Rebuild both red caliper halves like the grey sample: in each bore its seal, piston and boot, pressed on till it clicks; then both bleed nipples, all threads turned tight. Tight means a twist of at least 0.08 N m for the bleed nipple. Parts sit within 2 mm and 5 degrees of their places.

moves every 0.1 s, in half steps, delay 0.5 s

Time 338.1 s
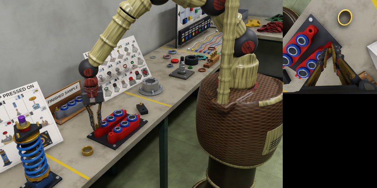C529 R441679509499600501400499497012e518537518

R503494498498564501500
hold
hold
hold
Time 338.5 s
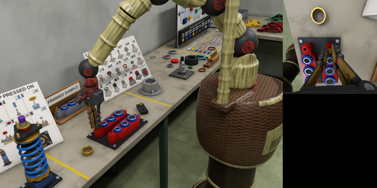C529 R441679509499600500428499570012e518537519

R502494499500500500510
Re487502498
hold
hold
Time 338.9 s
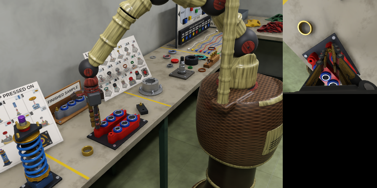C529 R441679509499600500460499591012e518537519

hold
hold
R504498500500476500500
R503496501500432500500
R503496501500402500500
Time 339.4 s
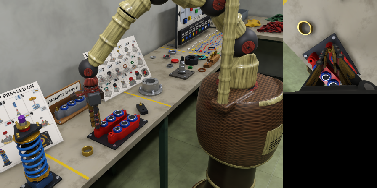C529 R441679509499600500460499592017e518536518

R503496501500394500500
R504496500501392502500
R503496501501392502500
R502496499502392499500
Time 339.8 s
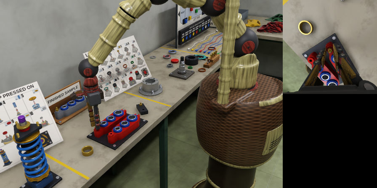C529 R441679509499600500447499585023e518536519

R502496499502392499500
R502496499500392500500
R503496501500392500500
R503496501500392500500
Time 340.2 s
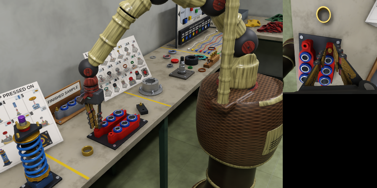C529 R441679509498600500402498521023e518536519

R503496501500392500500
R502496499500392500500
R503496498503392501500
R503496498503392501500
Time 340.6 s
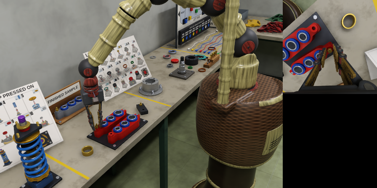C529 R441679509499600500417499444023e518536519

R504496500500392500500
R503496501500392500500
R503496501500394500500
R502496499500392500500
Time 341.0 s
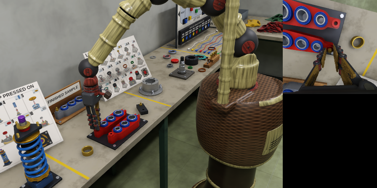C529 R441679509499600500484500401023e518536518

R502496499500392500500
R504496500503392501500
R504496500501392502500
R503496501500392500500
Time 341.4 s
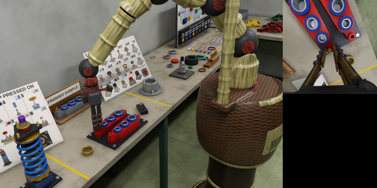C529 R441679509499600500561501421023e518536519

R503494501500392500500
R503496501500392500500
R503496501501392502500
R503496501501418502500
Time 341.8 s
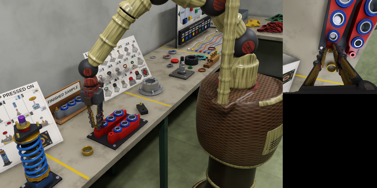C529 R441679509499600500599501490023e518536518

R502496499500460500500
hold
R503496501
R504496500501502502485
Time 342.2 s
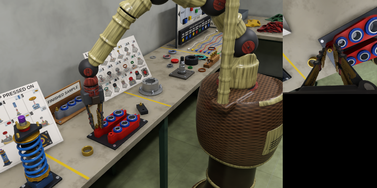C529 R441679509499600500576501565023e518536519

hold
R504494500500500500500
hold
hold
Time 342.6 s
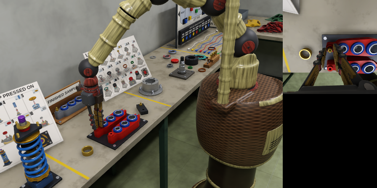C529 R441679509499600500554501584023e518536519

R502498499
hold
hold
hold
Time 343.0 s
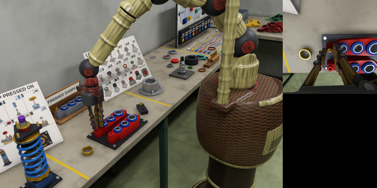C529 R441679509499600500555501584022e518536519

R503496501500500500494
R503496501500524500500
R503496501500566500500
R502496499500596500500
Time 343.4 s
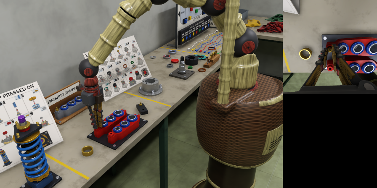C529 R441679509499600500555501584013e518536518

R503496501500606500500
R503496501498606501500
R503496501498606501500
R503496501500608500500
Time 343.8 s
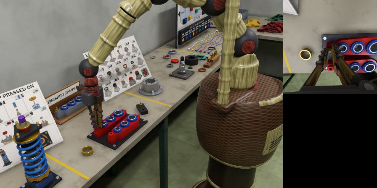C529 R441679509499600500566501575012e518536518

R504496500500608500500
R504496500500606500500
R504496500500606500500
R506496501498608501500
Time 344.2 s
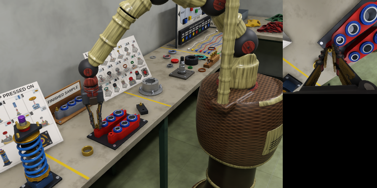C529 R441679509499600500600501507012e518536519

R506496501498608501500
R504496500500606500500
R504496500499606498500
R504496500497608499500
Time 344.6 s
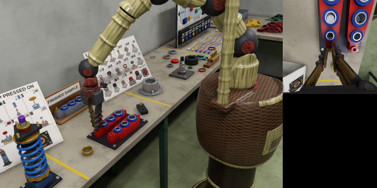C529 R441679509499600500574501432012e518536518

R506496499498608501500
R506496499500606500500
R506496499497606499500
R506496499498606501500
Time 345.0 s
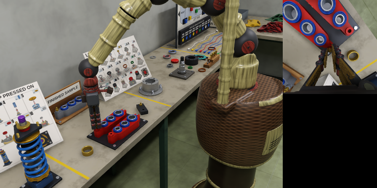C529 R441679509498600501502501400012e518537518

R505496497498606501500
R505496497498608501500
R503496498497608499500
R503496498498606501500
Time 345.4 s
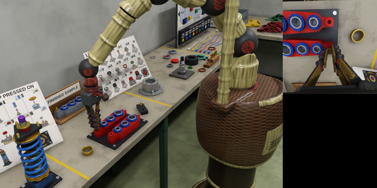C529 R441679509499600501429500429012e518536519

R503496498498606501500
R503496498498606501500
R503496498498608501500
R503494498500584500500
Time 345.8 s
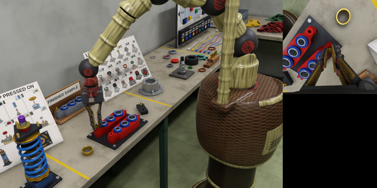C529 R441679509499600501400499502012e518537519

R503494498500540500500
hold
R502494499
hold
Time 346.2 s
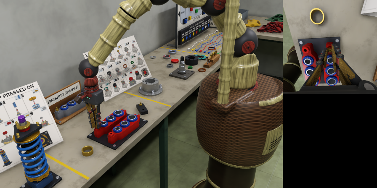C529 R441679509499600500432499573012e518537519

R502494499498500501510
hold
hold
hold
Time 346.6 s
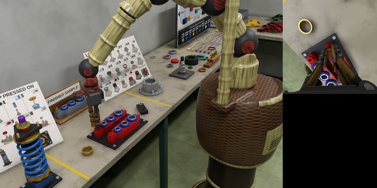C529 R441679509499600501455499589012e518537518

hold
hold
R503498501500476500500
R503498501500432500500
R504496500503402501500
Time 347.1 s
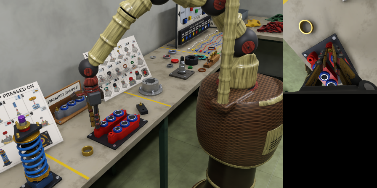C529 R441678509499600500455499589022e518536519

R504496500503394501500
R502496499500392500500
R503496501500392500500
R503496501500392500500
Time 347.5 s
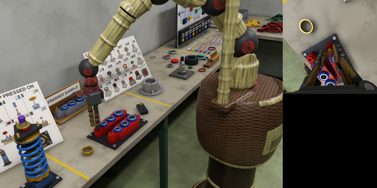C529 R441679509499600500443500582022e518537519

R502496499502392499500
R502496499502392499500
R502496499500392500500
R503496501500392500500
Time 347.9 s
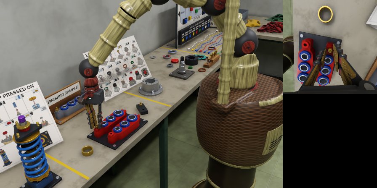C529 R441679509499600500401499516022e518537519

R503496501500392500500
R504496500500392500500
R502496499500392500500
R503496498501392502500
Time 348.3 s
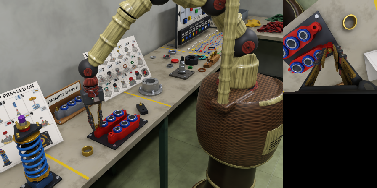C529 R441679509499600500420499439022e518537519

R504496500501392502500
R504496500502392499500
R503496501502392499500
R502496499500392500500
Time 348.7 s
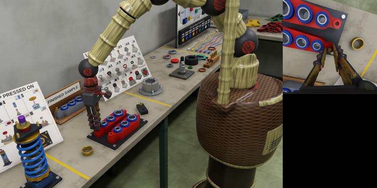C529 R441679509499600500489500401022e518537519

R503496501500394500500
R503496501501394502500
R504496500501392502500
R503496498502392499500
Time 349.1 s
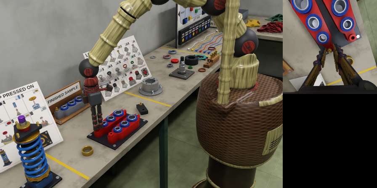C529 R441679509499600500565501424022e518537518

R502496499502392499500
R503496501500392500500
R503496501500392500500
R503496501500416500500
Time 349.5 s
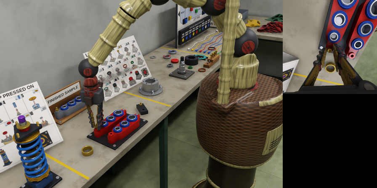C529 R441679509499600500600501494022e519537519

R503496501500460500500
hold
hold
R503496498501500502485
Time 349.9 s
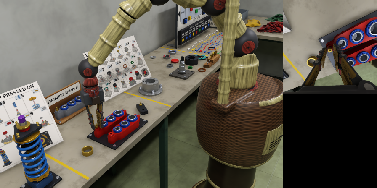C529 R441679509499600500572500569022e518537518

hold
R504496500
hold
hold
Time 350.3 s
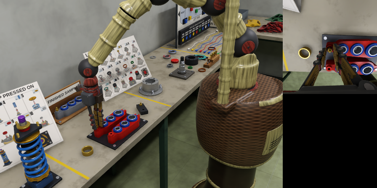C529 R441679509499600500551500586022e518537519

hold
hold
hold
R503496501500500500494
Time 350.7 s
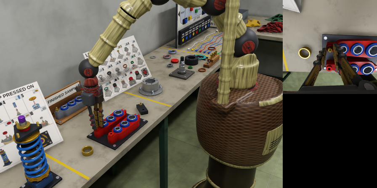C529 R441679509499600501550500586021e519537518

hold
R503496501498524501500
R503496501498566501500
R502496499500596500500
